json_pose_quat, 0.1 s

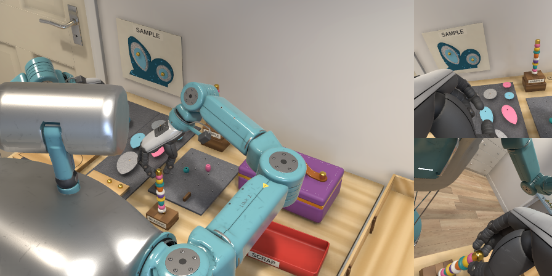R 429 58 175, 0 0 -100, -62 79 0, 17, tips 15 31 124, 24 63 125, 6 64 126. L 512 281 221, 18 -47 -87, -94 -35 0, 10, tips 18 -29 106, 18 -65 108, 6 -44 74. Base. Camera -341 -551 1026, 68 41 -61, 52 -85 0
{"right": {"position": [0.429, 0.058, 0.175], "rotation": [0.000, 0.325, -0.946, 0.001], "gripper": 0.017, "thumb": [0.015, 0.031, 0.124], "index": [0.024, 0.063, 0.125], "middle": [0.006, 0.064, 0.126]}, "left": {"position": [0.512, 0.281, 0.221], "rotation": [0.147, 0.794, -0.551, 0.213], "gripper": 0.010, "thumb": [0.018, -0.029, 0.106], "index": [0.018, -0.065, 0.108], "middle": [0.006, -0.044, 0.074]}, "base": [0.000, 0.000, 0.000]}

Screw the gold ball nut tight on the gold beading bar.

{"right": {"position": [0.428, 0.059, 0.174], "rotation": [0.000, 0.537, -0.844, 0.001], "thumb": [0.015, 0.032, 0.124]}, "left": {"position": [0.512, 0.281, 0.220], "rotation": [0.147, 0.793, -0.551, 0.213], "thumb": [0.018, -0.029, 0.107], "index": [0.018, -0.065, 0.107]}}
